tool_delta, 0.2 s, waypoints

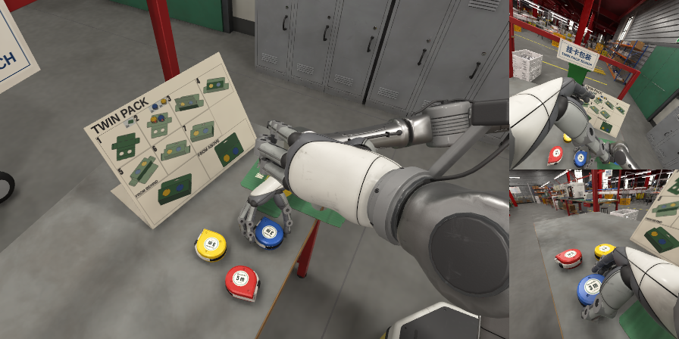R 37 746 443, 12 80 -59, -98 0 -20, 78, tips 11 7 135, 25 99 136, 6 102 135, -11 104 131. L 82 299 307, 13 54 83, 98 4 -18, 104, tips 9 10 133, 25 -112 135, 6 -113 135, -11 -113 131. Base. Camera 1618, 0 75 66, 100 0 0

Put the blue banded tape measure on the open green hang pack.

R499500504499500500511t499492498i500504499m500502500r500500500 L500500500500500500500 B500500500
